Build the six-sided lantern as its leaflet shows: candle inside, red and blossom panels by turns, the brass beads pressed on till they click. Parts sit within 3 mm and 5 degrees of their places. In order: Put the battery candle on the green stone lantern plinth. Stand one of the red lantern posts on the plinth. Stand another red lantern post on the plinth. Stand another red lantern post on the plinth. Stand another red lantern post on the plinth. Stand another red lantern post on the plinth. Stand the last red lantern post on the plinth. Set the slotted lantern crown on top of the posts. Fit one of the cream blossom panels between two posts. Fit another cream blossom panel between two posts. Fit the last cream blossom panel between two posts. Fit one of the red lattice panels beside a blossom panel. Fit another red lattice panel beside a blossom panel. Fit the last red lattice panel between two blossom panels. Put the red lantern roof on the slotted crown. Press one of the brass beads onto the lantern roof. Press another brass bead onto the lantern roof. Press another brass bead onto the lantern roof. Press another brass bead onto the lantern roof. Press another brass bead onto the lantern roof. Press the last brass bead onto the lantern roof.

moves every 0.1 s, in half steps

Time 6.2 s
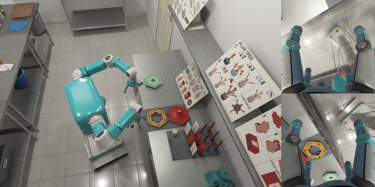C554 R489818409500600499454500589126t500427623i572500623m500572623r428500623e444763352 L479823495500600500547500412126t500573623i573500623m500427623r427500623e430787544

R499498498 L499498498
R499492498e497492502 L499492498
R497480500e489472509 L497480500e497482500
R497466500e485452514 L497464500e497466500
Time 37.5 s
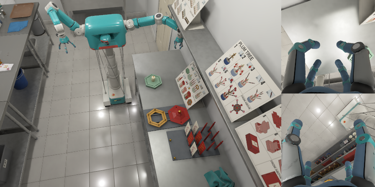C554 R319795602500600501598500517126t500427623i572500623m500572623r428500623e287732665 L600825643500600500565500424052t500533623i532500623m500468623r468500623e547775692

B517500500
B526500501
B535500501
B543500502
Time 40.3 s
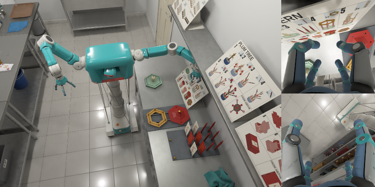C554 R345795477500600501598500520126t500427623i572500623m500572623r428500623e312732537 L624825524500600500566500425052t500533623i532500623m500468623r468500623e571775569

B559499491
B564499489
B566498490
B568498490
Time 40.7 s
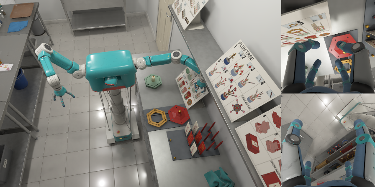C554 R349795448500600501598500518126t500427623i572500623m500572623r428500623e317732511 L630825490500600500565500424052t500533623i532500623m500468623r468500623e577775540

B567498493
B567498495
B564497496
B559497498
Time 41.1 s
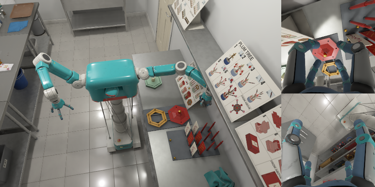C554 R352795424500600501599500516126t500427623i572500623m500572623r428500623e322732486 L633825461500600500564500423052t500533623i532500623m500468623r468500623e582775508

B555497502
B549497504
B541497505
B532497506
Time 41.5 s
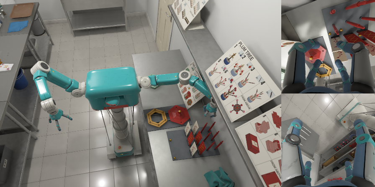C554 R355795400500600501599500514126t500427623i572500623m500572623r428500623e325732466 L637825432500600500562500422052t500533623i532500623m500468623r468500623e586775484

B524497507
B514497509
hold
hold
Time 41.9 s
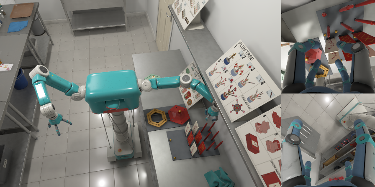C554 R356795393500600501599500515126t500427623i572500623m500572623r428500623e326732458 L638825427500600500563500422052t500533623i532500623m500468623r468500623e587775478

hold
hold
hold
L504528495t500494500i496500501m500505500r505500500 B500500500
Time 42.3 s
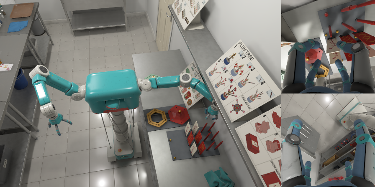C554 R356795393500600501599500515126t500427623i572500623m500572623r428500623e326732458 L638825428500600500563500422052t500533623i532500623m500468623r468500623e586775479

L505560494500498500500t500487500i489500501m500512500r512500500
L506584491
L507598487500498500500t500497499i496500499m500504499r504500499
L506600491t500491497i487500495m500512496r512500496
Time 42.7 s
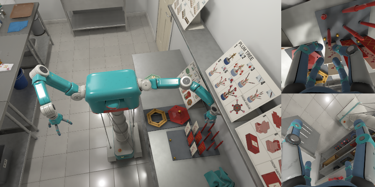C554 R356795393500600501599500515126t500427623i572500623m500572623r428500623e326732458 L639843426500600500564500423031t500521623i523500624m500477623r477500623e588781475

L504590495t500497499i496500499m500503499r503500499
L502572499t500491497i488500496m500511496r511500496
L498552501t500489495i484500493m500516493r515500493
L498526501t500500501i499500500m500501500r500500501
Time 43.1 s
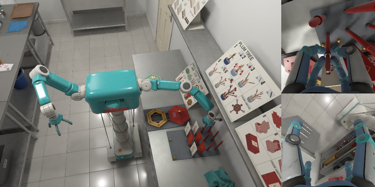C554 R357795393500600501599500515126t500427623i572500623m500572623r428500623e326732458 L640860425500600500564500423013t500514620i513500620m500487619r487500619e588788472

L500506500t500506503i507500504m500493504r493500504
Lt500508504i510500505m500490505r491500505
Lr494500503
Lt500502500i503500501m500498501r498500501
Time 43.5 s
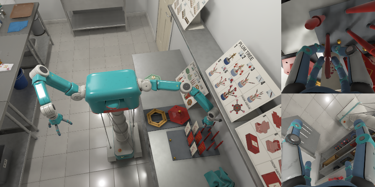C554 R357795393500600501599500515126t500427623i572500623m500572623r428500623e326732458 L640861425500600500564500423026t500520624i520500623m500480623r480500623e588789472

hold
hold
L499496498
hold
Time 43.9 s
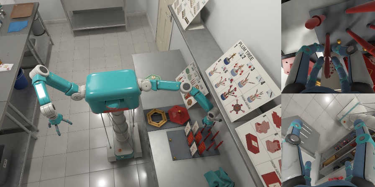C554 R356795393500600501599500515126t500427623i572500623m500572623r428500623e326732458 L640861425500600500564500423027t500520623i520500624m500480623r480500624e588789472

hold
hold
hold
hold
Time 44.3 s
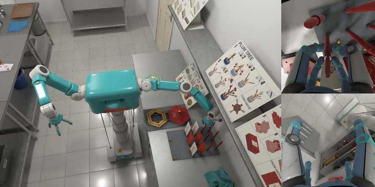C554 R356795393500600501599500515126t500427623i572500623m500572623r428500623e326732458 L640860425500600500564500423027t500520623i520500624m500480623r480500624e588789472

hold
hold
hold
hold
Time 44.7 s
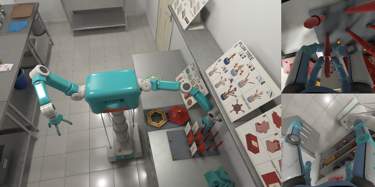C554 R356795393500600501599500515126t500427623i572500623m500572623r428500623e326732458 L640861425500600500564500423027t500520623i520500624m500480623r480500624e588789472

hold
L497498502498498501500
L495498504
L496498505
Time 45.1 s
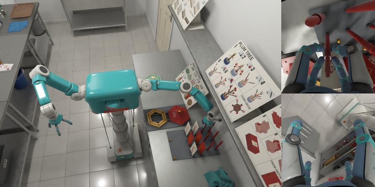C554 R356795393500600501599500515126t500427623i572500623m500572623r428500623e326732458 L639861425500600500565500424027t500520623i520500624m500480623r480500624e588788473

hold
hold
hold
hold
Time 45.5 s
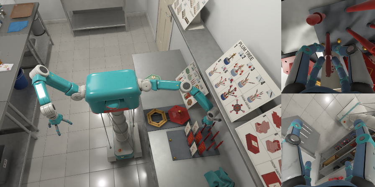C554 R356795393500600501599500515126t500427623i572500623m500572623r428500623e326732458 L639861425500600500565500424027t500520623i520500624m500480623r480500624e588788473

L500498500
hold
hold
hold
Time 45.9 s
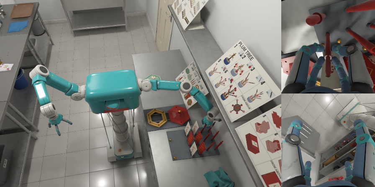C554 R356795393500600501599500515126t500427623i572500623m500572623r428500623e326732458 L639861425500600500565500424027t500520623i520500624m500480623r480500624e588788473

hold
Lt500496501i495500500m500504500r505500500
Li494500500m500505500r506500500
Lt500495500m500505500r506500500
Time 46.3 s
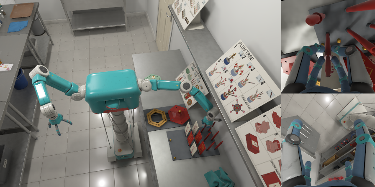C554 R356795393500600501599500515126t500427623i572500623m500572623r428500623e326732458 L639861425500600500565500424022t500518624i518500624m500482623r482500624e588788473

Lt500494500i494500500m500506500r506500500
Lt500494500i494500500m500506500r506500500
Lt500494500i494500500m500506500r506500500
Lt500494499i493500499m500506499r507500499
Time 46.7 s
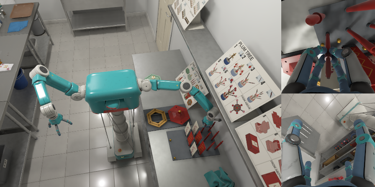C554 R356795393500600501599500515126t500427623i572500623m500572623r428500623e326732458 L639861425500600500565500424011t500512624i512500624m500487624r488500624e588788473

Lt500495497i492500496m500507496r508500496
Lt500489493i483500489m500516490r517500489
L501500502t500484489i475500482m500524483r525500482
L501494502t500483489i475500482m500524483r525500482
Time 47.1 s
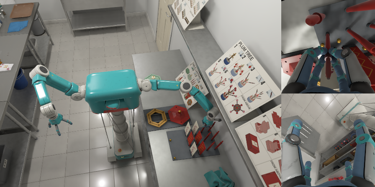C554 R356795393500600501599500515126t500427623i572500623m500572623r428500623e326732458 L639861425500600500565500424008t500511623i511500623m500489623r489500623e588788473

L498466501t500484490i476500483m500523484r524500483
L492434496500500497500
L475416484503500488500
L455412471504500479500
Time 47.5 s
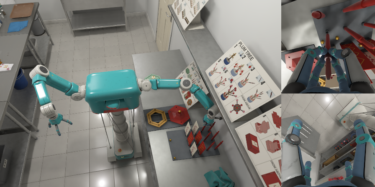C554 R357795393500600501599500515126t500427623i572500623m500572623r428500623e326732458 L637849423504600501564498424008t500510623i511500623m500489623r490500623e588782476

L444410467503500475500
L443408465504500472500
L443408465505500474500
L443412465505500474500
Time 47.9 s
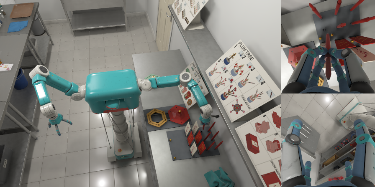C554 R356795393500600501599500515126t500427623i572500623m500572623r428500623e326732458 L625830416524597504563487423008t500510623i511500623m500489623r490500623e586774481

L441414462505500476500
L436424456504500482500
L429444444502500493500
L426468436499500506500
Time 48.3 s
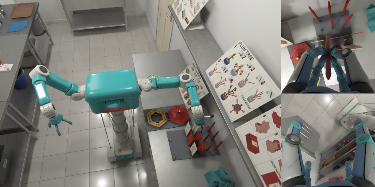C554 R356795394500600501599500515126t500427623i572500623m500572623r428500623e326732458 L611814405537593506561481423008t500510623i511500623m500489623r490500623e586773473

L424486430498500514500e490506432
L421496427497502520500
L420504428497502522500
L421512430497500522500
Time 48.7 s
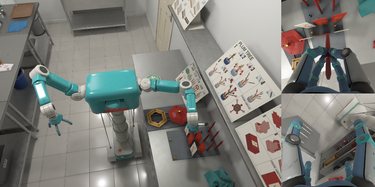C554 R356795393500600501599500515126t500427623i572500623m500572623r428500623e326732458 L596813391526596504562487423008t500510623i511500623m500489623r490500623e583775457

L425522432496500521500
L428532432496502521500
L431538437496502521500
L436538443496500518500
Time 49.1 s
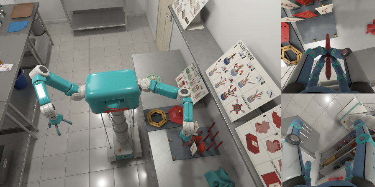C554 R356795393500600501599500515126t500427623i572500623m500572623r428500623e326732458 L577820373508600501563496423008t500510623i511500623m500489623r490500623e578780443

L450530455497500515500
L464520467497500512500
L481508485
hold
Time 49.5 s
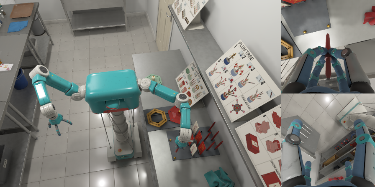C554 R356795393500600501599500515126t500427623i572500623m500572623r428500623e326732458 L568826366500600500563500423008t500510623i511500623m500489623r490500623e574784437

L500498503
hold
hold
hold
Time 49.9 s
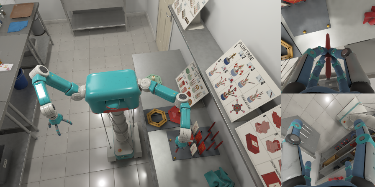C554 R356795393500600501599500515126t500427623i572500623m500572623r428500623e326732458 L568826366500600500563500423008t500510623i511500623m500489623r490500623e575784437

B499500500
B495500500
L500496503 B491500500
B486500500
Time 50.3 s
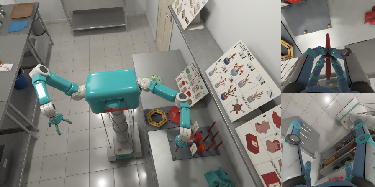C554 R356795395500600501599500515126t500427623i572500623m500572623r428500623e326732460 L568826368500600500563500423008t500510623i511500623m500489623r490500623e574784439

B481500500
B476500500
B471500500
B466500500
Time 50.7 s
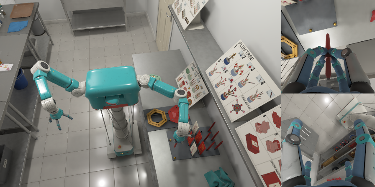C554 R355795405500600501599500515126t500427623i572500623m500572623r428500623e324732470 L566826378500600500563500423008t500510623i511500623m500489623r490500623e573784449

B462500501
B457500501
B454500501
B450500501
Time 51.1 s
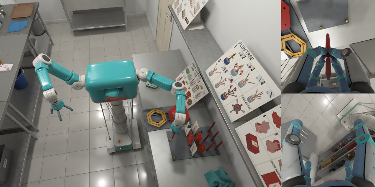C554 R352795421500600501599500515126t500427623i572500623m500572623r428500623e321732489 L564826394500600500563500423008t500510623i511500623m500489623r490500623e570784468

B447500501
B443500501
B440500502
B437500502
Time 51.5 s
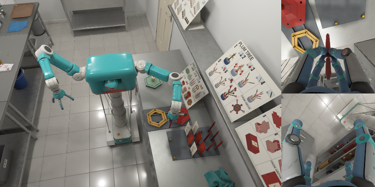C554 R348795449500600501599500515126t500427623i572500623m500572623r428500623e317732513 L560826421500600500563500423008t500510623i511500623m500489623r490500623e566784492

B434500502
B433500502
B431500502
B429500501
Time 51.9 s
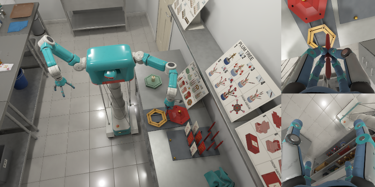C554 R343795478500600501599500516126t500427623i572500623m500572623r428500623e312732543 L555826451500600500564500423008t500510623i511500623m500489623r490500623e561784522

B428500501
B428500501
B427500501
B428500501
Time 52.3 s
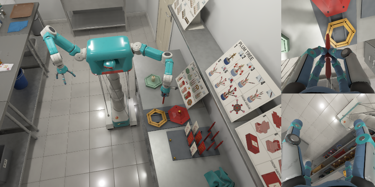C554 R338795510500600501599500516126t500427623i572500623m500572623r428500623e307732574 L550825484500600500564500423008t500510623i511500623m500489623r490500623e556784554

B426499501
B427499501
B430500500
B430500499
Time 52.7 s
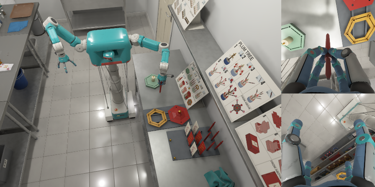C554 R333795542500600500599500516126t500427623i572500623m500572623r428500623e302732605 L546825516500600499564500423008t500510623i511500623m500489623r490500623e551784587

B431500499
B434500500
B436500500
B438500500
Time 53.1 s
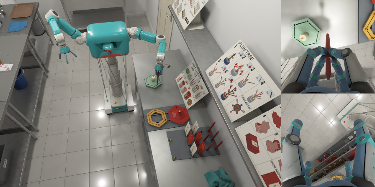C554 R329795567500600501599500516126t500427623i572500623m500572623r428500623e297732635 L541825542500600500564500423008t500510623i511500623m500489623r490500623e546784616

B441500500
B444500500
B448500501
B452500501
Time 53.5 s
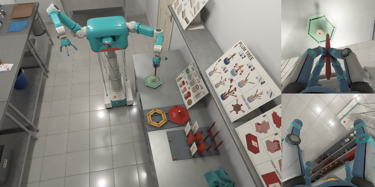C554 R324795596500600501599500516126t500427623i572500623m500572623r428500623e293732659 L537825570500600500564500423008t500510623i511500623m500489623r490500623e542784641

B455500501
B459500501
B464500501
B469500501
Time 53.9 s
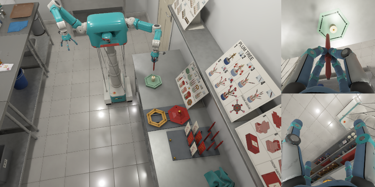C554 R321795614500600500599500516126t500427623i572500623m500572623r428500623e290732677 L534825588500600500564500423008t500510623i511500623m500489623r490500623e539784659

B473500501
B478500501
B483500501
B488500501
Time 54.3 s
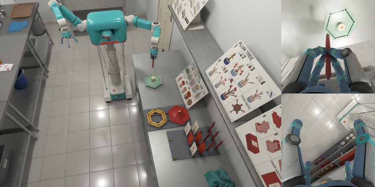C554 R320795624500600501599500516126t500427623i572500623m500572623r428500623e289732687 L532825598500600500564500423008t500510623i511500623m500489623r490500623e538784669

B493500501
hold
hold
hold
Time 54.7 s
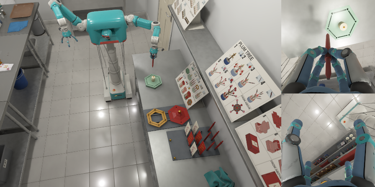C554 R320795625500600501599500516126t500427623i572500623m500572623r428500623e288732689 L532826600500600500564500423008t500510623i511500623m500489623r490500623e537784671

hold
hold
hold
hold
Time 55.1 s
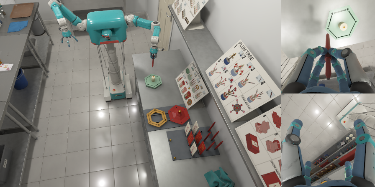C554 R320795625500600501599500517126t500427623i572500623m500572623r428500623e288732689 L532825600500600500564500423008t500510623i511500623m500489623r490500623e537784671

L500524500
L501552502
L501572502500500503500
L501582502
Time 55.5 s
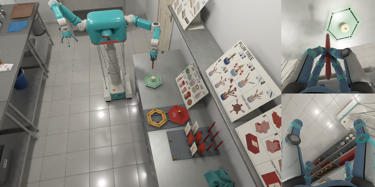C554 R320795625500600501599500517126t500427623i572500623m500572623r428500623e288732689 L532836600499600500564500423008t500510623i511500623m500489623r490500623e538789671

L501584502500500503500
L500576500
L500560500498500501500
L501542502
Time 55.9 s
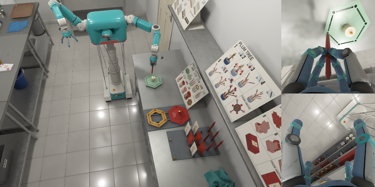C554 R320795625500600501599500517126t500427623i572500623m500572623r428500623e288732689 L532853599498600500564501423008t500510623i511500623m500489623r490500623e538796672

L501520502
hold
L498496501
hold
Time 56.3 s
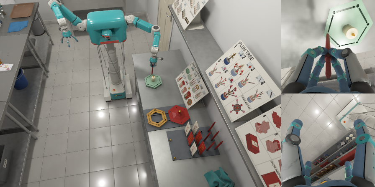C554 R320795625500600501599500517126t500427623i572500623m500572623r428500623e288732689 L532856599497600499564501423008t500510623i511500623m500489623r490500623e538798672

hold
hold
hold
L500496503
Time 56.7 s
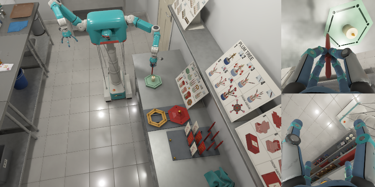C554 R320795625500600501599500517126t500427623i572500623m500572623r428500623e288732689 L532856600497600499564501423008t500510623i511500623m500489623r490500623e538798672

hold
hold
hold
L501498502
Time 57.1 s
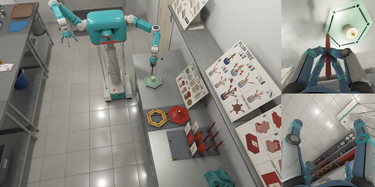C554 R320795625500600501599500517126t500427623i572500623m500572623r428500623e288732689 L532856600497600499564501423008t500510623i511500623m500489623r490500623e538797672

L500500503
L498502501
L500502500
L500504500
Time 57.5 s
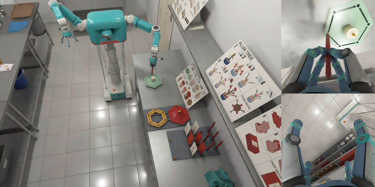C554 R320795625500600501599500517126t500427623i572500623m500572623r428500623e288732689 L532856600497600499564501423008t500510623i511500623m500489623r490500623e538798672

L498506501
L500508503
L500510503
L498510501
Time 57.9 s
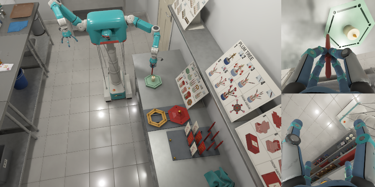C554 R320795625500600501599500517126t500427623i572500623m500572623r428500623e288732689 L532859600498600499564501423008t500510623i511500623m500489623r490500623e538799672

L498508501
L498508501
L501508502
L501506502
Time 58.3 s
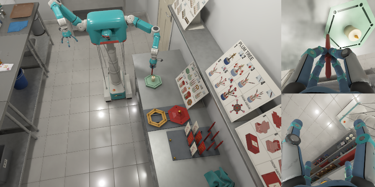C554 R320795625500600501599500517126t500427623i572500623m500572623r428500623e288732689 L532861600498600499564501423008t500510623i511500623m500489623r490500623e538800672

hold
Li476499483m500522485r524499483
hold
hold
L500498500
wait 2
